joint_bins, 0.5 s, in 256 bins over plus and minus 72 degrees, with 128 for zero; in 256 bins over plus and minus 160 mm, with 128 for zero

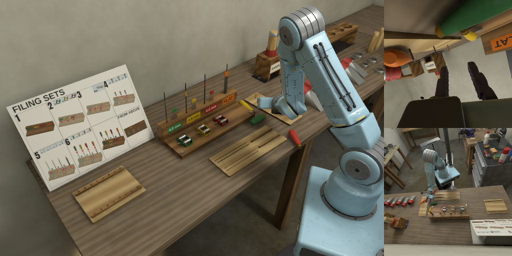R joints 23 40 -24 142 22 -69 -135, 396 -348 75, 53 -70 -48, 83 54 13, 35. Torso joints 478. Camera 260 765 819, 31 -71 -63, -92 -39 -1

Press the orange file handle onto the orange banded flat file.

125 122 121 127 131 172 112 124 128
